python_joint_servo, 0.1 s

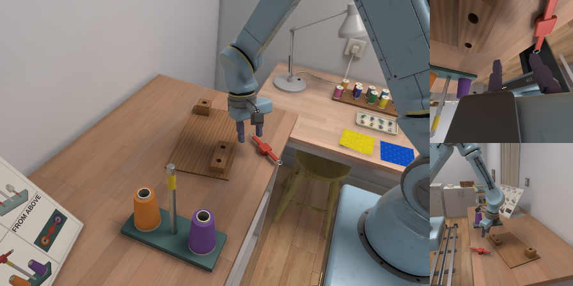R joints 25 37 5 117 -10 47 2, 440 -130 88, -21 16 -97, -60 -80 0, 44. Torso joints 512. Camera 279 464 587, 28 -70 -65, -91 -41 6
arm.servo_j([0.432, 0.642, 0.088, 2.049, -0.180, 0.820, 0.041])
arm.gripper.move(0.044)
torso.move(0.512)

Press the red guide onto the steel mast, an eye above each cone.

arm.servo_j([0.509, 0.678, 0.070, 2.081, -0.185, 0.746, -0.018])
